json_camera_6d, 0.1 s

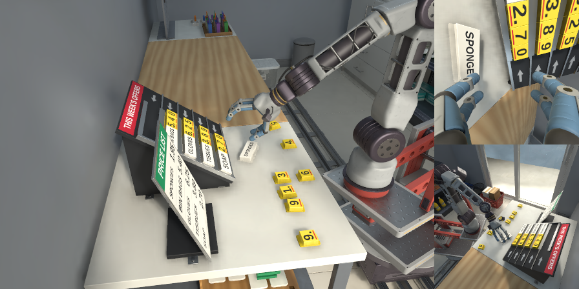R 84 -68 1088, -65 49 58, -73 -61 -31, 91, tips 19 -54 146, 18 53 146, -18 53 147, -18 -53 147. Base. Camera 629, -4 -84 -55
{"arm": {"position": [0.084, -0.068, 1.088], "rotation": [-0.199, 0.627, -0.753, -0.731, -0.607, -0.312], "gripper": 0.091, "thumb": [0.019, -0.054, 0.146], "index": [0.018, 0.053, 0.146], "middle": [-0.018, 0.053, 0.147], "ring": [-0.018, -0.053, 0.147]}, "base": [0.000, 0.000, 0.000]}

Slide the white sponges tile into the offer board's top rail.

{"arm": {"position": [0.086, -0.064, 1.089], "rotation": [-0.199, 0.625, -0.755, -0.733, -0.606, -0.309], "gripper": 0.085, "thumb": [0.019, -0.050, 0.146], "index": [0.018, 0.049, 0.147], "middle": [-0.018, 0.049, 0.147], "ring": [-0.018, -0.050, 0.147]}, "base": [0.000, 0.000, 0.000]}
